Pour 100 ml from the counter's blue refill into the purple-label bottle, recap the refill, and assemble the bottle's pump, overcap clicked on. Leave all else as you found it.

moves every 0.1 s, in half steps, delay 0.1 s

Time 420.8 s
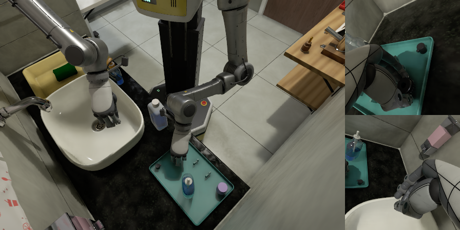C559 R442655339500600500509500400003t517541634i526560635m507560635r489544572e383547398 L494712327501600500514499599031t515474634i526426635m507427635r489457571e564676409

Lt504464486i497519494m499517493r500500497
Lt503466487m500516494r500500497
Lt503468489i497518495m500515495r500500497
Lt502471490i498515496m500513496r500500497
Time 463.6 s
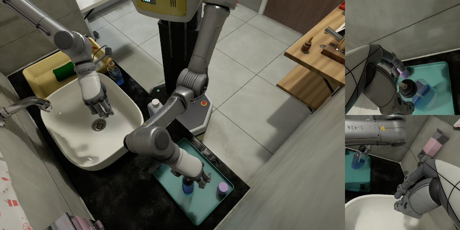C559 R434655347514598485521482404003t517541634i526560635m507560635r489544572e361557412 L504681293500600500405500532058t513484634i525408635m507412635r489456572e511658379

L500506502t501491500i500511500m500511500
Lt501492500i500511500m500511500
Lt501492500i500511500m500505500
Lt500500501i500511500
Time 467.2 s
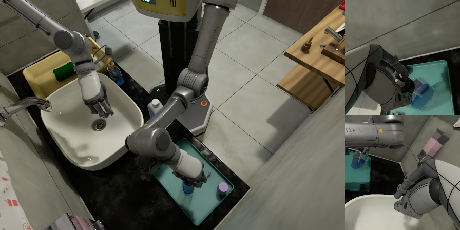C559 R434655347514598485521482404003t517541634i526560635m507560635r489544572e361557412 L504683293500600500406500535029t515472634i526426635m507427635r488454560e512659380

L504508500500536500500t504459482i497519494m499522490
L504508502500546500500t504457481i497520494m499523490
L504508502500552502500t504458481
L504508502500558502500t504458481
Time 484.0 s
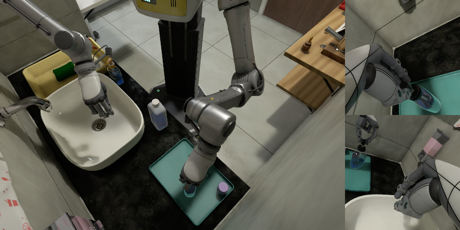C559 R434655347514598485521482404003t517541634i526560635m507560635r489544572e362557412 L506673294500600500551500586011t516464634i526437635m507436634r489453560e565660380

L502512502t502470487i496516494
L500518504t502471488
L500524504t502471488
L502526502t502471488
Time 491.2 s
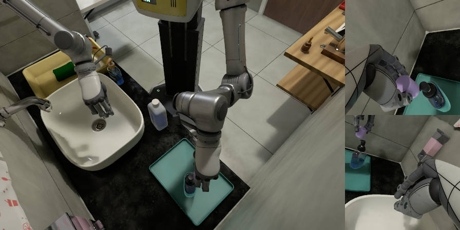C559 R434655347514598485521482404003t517541634i526560635m507560635r489544572e362557412 L512663293501600500503500600030t515472634i526425635m506426635r489454560e554661378

Lt501472491i498516496m500512496
L498496502t501472491i497515496
Lt501473491
Lt501474492m501511496
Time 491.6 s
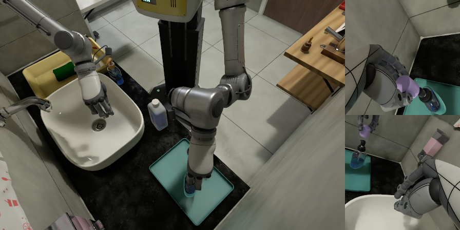C559 R434655347514598485521482404003t517541634i526560635m507560635r489544572e362557412 L508659293500600500507500600030t515472634i526425635m506426635r489454560e552660376

L498502502t501474492i498515496
L496508504t501474492
L494518504t501474492
L492526506t501474492
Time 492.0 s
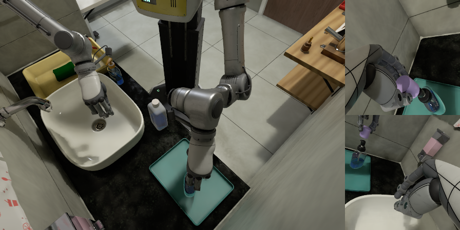C559 R434655347514598485521482404003t517541634i526560635m507560635r489544572e362557412 L508660293500600500507500600031t515472634i526425635m507426635r489454560e552660377

L492532504t501473491
L496534504t501472491m499512496
L500534502t501472491i497515496
L500532502t501471490i497516495m499513495
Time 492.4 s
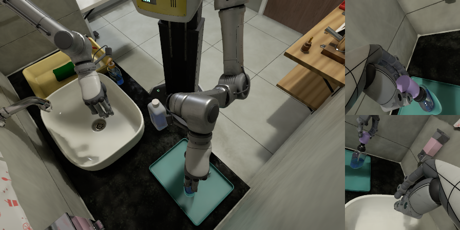C559 R434655347514598485521482404003t517541634i526560635m507560635r489544572e362557412 L506668294500600500507500600031t515472634i526425635m507426635r489454560e552663380

L500528502t501471490
L500524504t501471490
L500518504t501470489
L500516502t501469489i498517495m500513495
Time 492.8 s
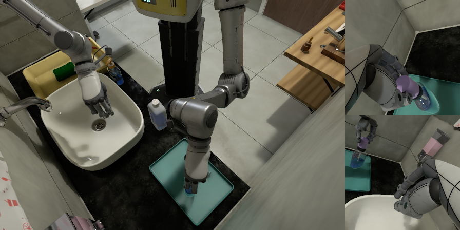C559 R434655347514598485521482404003t517541634i526560635m507560635r489544572e362557412 L506674294500600500507500600030t515472634i526425635m506426635r489454560e553665382

L500514502t501469489
L500514502t501468489m500514495
L500514502t501468488
Lt501468488i497517495
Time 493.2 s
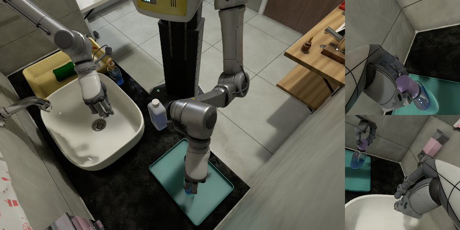C559 R434655348514598485521482404003t517541634i526560635m507560635r489544572e362557412 L506675294500600499507501600030t515472634i527426635m506426634r489454560e553665384

Lt501468488
Lt501468488
Lt501469489
L502508502t500485496i499508498m500506498
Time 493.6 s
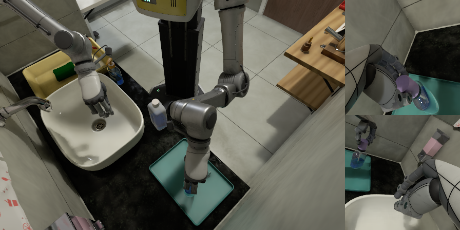C559 R434655347514598485521482404003t517541634i526560635m507560635r489544572e362557412 L506675294500600499507501600030t515472633i526426635m506426634r489454560e553665384

L502504502t500500501i500500501m500501500
L502500502t500501500i500499500m500499500
L500496504i500499500
L500494504t500499499i500499499m500499500
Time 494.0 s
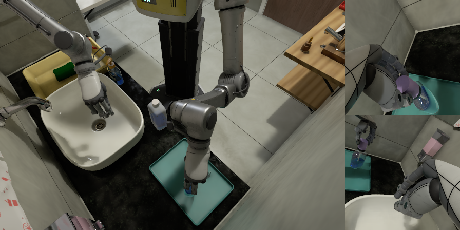C559 R434655347514598485521482404003t517541634i526560635m507560635r489544572e362557412 L506675293500600499507501600034t514475634i527425636m506426635r489454560e553665383

Lt500500499i500498500m500499500
L500492502t499505500i500495500m500495500r500501501
L500490502t498510500i499491500m500489500r500502505
L502474504t498511500i499489500m501488500r500502508
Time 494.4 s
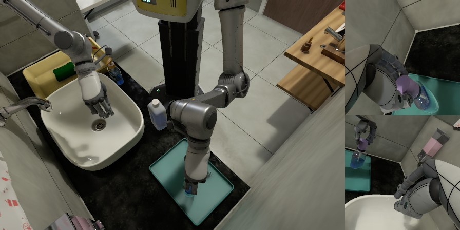C559 R434655347514598485521482404003t517541634i526560635m507560635r489544572e362557412 L506675294500600500507500600037t514476633i527422635m506423635r489454560e553665383

L506452506t499508500r500502508
L517432517i500497500r500501506e509480476
L532420530
L550422547r500500502
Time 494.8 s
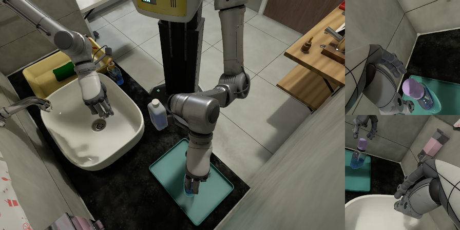C559 R434655347514598485521482404003t517541634i526560635m507560635r489544572e362557412 L508664296500600499507501600059t512487634i526411635m507411635r489457570e555662380

L563432559
L561448557
L548464545
L531480528
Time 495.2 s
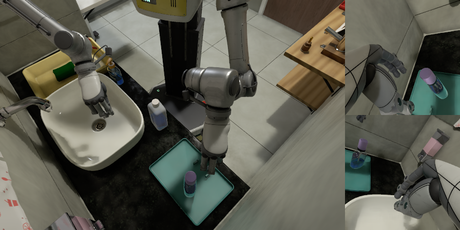C559 R434655347514598485521482404003t517541634i526560635m507560635r489544572e362557412 L519652305499600499507501600060t512487634i526412635m507411635r489457571e560662381

L513492513
hold
hold
Rt500499500m500501500
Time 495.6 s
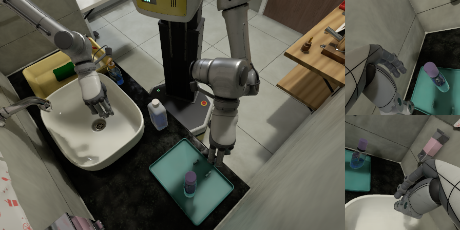C559 R434655347514598485521482404003t517541634i526560635m507560635r489544572e362557412 L523650309500600500507500600060t512487634i526412635m507411635r489457571e562662382

Rt499496500i500504500m500504500
Rt499492500i500508500m500508500
Rt498490500i500510500m500510500
Rt498489500i500511500m500511500
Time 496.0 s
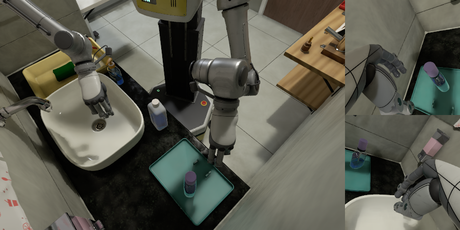C559 R434655347514598485521482404014t516536634i526566635m507566635r489544572e362557412 L523650309500600500507500600060t512487634i526412635m507411635r489457571e562662382

Rt498489500i500511500m500511500
hold
hold
hold
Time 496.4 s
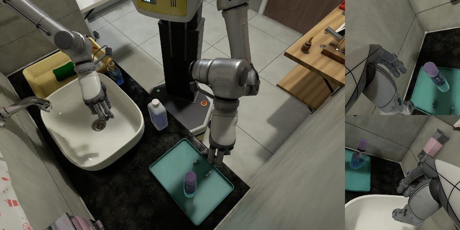C559 R434655347514598485521482404038t514524634i526578635m507578635r489544572e362557412 L523650309500600500507500600060t512487634i526412635m507411635r489457571e562662382

hold
hold
hold
hold
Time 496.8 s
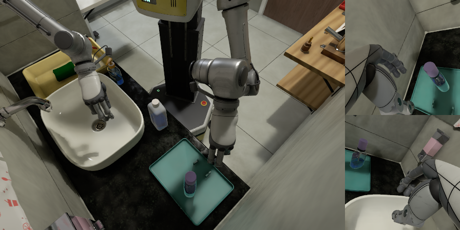C559 R434655347514598485521482404039t514523634i526578635m507579635r489544572e362557412 L523650309500600500507500600060t512487634i526412635m507411635r489457571e562662382

hold
hold
hold
hold
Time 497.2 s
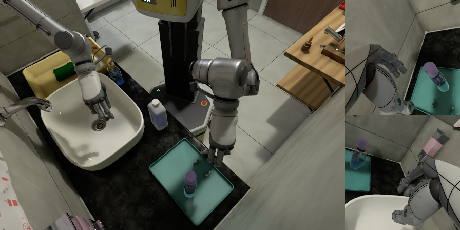C559 R434655347514598485521482404039t514523634i526578635m507579635r489544572e362557412 L523650309500600500507500600060t512487634i526412635m507411635r489457571e562662382

hold
hold
hold
hold
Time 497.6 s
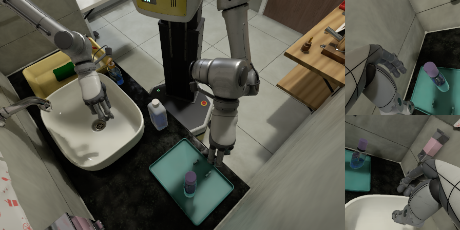C559 R434655347514598485521482404039t514523634i526578635m507579635r489544572e362557412 L523650309500600500507500600060t512487634i526412635m507411635r489457571e562662382

hold
hold
hold
hold
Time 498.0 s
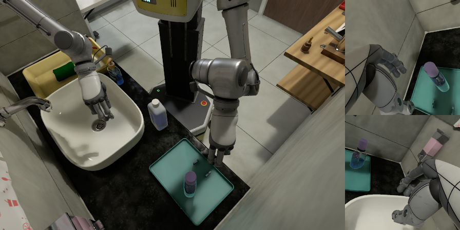C559 R434655347514598485521482404039t514523634i526578635m507579635r489544572e362557412 L523650309500600500507500600060t512487634i526412635m507411635r489457571e562662382

done
